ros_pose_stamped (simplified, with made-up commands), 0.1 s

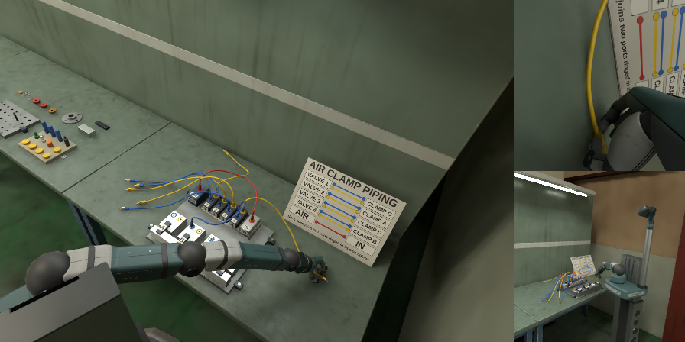R -247 -770 1, -58 -20 -79, 32 -95 0, 2, tips 18 34 106, 19 57 108, 7 44 67. Base. Camera -521 -116 1156, 54 -48 -70, -60 -80 9
pose: {position: {x: -0.2465, y: -0.7698, z: 0.0014}, orientation: {x: 0.933, y: 0.153, z: -0.321, w: 0.054}}
gripper: {position: 0.0020}
thumb: {thumb_x: 0.0176, thumb_y: 0.0336, thumb_z: 0.1063}
index: {index_x: 0.0187, index_y: 0.0574, index_z: 0.1075}
middle: {middle_x: 0.0068, middle_y: 0.0438, middle_z: 0.0674}
base: {forward: 0.0000, left: 0.0000, turn_left: 0.000}

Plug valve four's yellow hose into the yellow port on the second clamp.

pose: {position: {x: -0.2465, y: -0.7698, z: 0.0011}, orientation: {x: 0.933, y: 0.153, z: -0.321, w: 0.054}}
gripper: {position: 0.0000}
thumb: {thumb_x: 0.0179, thumb_y: 0.0400, thumb_z: 0.1030}
index: {index_x: 0.0197, index_y: 0.0509, index_z: 0.1045}
middle: {middle_x: 0.0068, middle_y: 0.0438, middle_z: 0.0648}
base: {forward: -0.0001, left: 0.0000, turn_left: 0.000}
